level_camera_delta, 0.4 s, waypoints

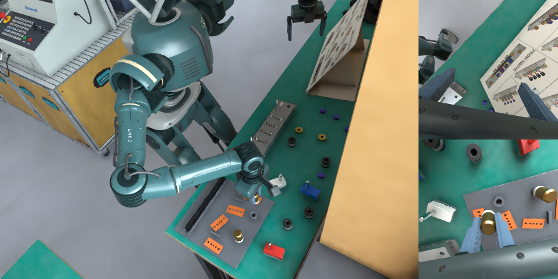R -9 868 473, 1 100 0, -59 0 -81, 23. L 252 749 1093, 0 100 0, 100 0 0, 110. Base. Camera 961, -13 76 63, 99 17 0

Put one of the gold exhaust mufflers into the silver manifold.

R545488612500498501490 L500500500 B500500500
